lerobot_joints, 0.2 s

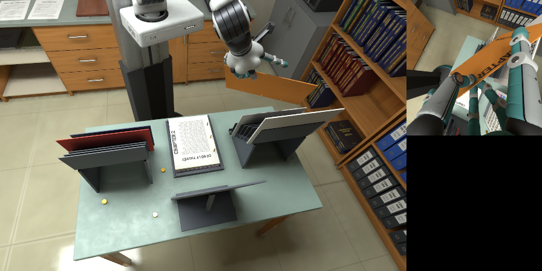R joints 6 26 90 35 74 35, 615 83 508, -6 56 -83, 58 -66 -48, 0, tips 0 -7 145, 100 -32 140, 6 5 146, -5 5 146, -89 -29 145. Torso joints 897. Base. Camera 990 -401 978, -43 37 -82, 56 83 8
{"j1.pos": 5.9, "j2.pos": 26.2, "j3.pos": 90.5, "j4.pos": 34.8, "j5.pos": 74.3, "j6.pos": 34.5, "grip.pos": 0, "thumb_x.pos": 0.0, "thumb_y.pos": -7.1, "thumb_z.pos": 145.5, "index_x.pos": 99.9, "index_y.pos": -32.2, "index_z.pos": 140.1, "middle_x.pos": 5.9, "middle_y.pos": 5.3, "middle_z.pos": 146.2, "ring_x.pos": -5.1, "ring_y.pos": 4.9, "ring_z.pos": 146.0, "little_x.pos": -88.8, "little_y.pos": -28.6, "little_z.pos": 144.9, "t1.pos": 897.2, "forward.pos": 0.0, "left.pos": 0.0, "turn_left.pos": 0.0}

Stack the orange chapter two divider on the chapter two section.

{"j1.pos": 9.7, "j2.pos": 25.2, "j3.pos": 96.8, "j4.pos": 40.8, "j5.pos": 76.4, "j6.pos": 32.4, "grip.pos": 7, "thumb_x.pos": 0.0, "thumb_y.pos": 11.9, "thumb_z.pos": 131.9, "index_x.pos": 99.7, "index_y.pos": -32.1, "index_z.pos": 140.5, "middle_x.pos": -8.8, "middle_y.pos": -9.6, "middle_z.pos": 132.3, "ring_x.pos": 8.6, "ring_y.pos": -12.2, "ring_z.pos": 131.7, "little_x.pos": -89.0, "little_y.pos": -28.6, "little_z.pos": 144.8, "t1.pos": 897.2, "forward.pos": 0.1, "left.pos": -0.1, "turn_left.pos": 0.0}
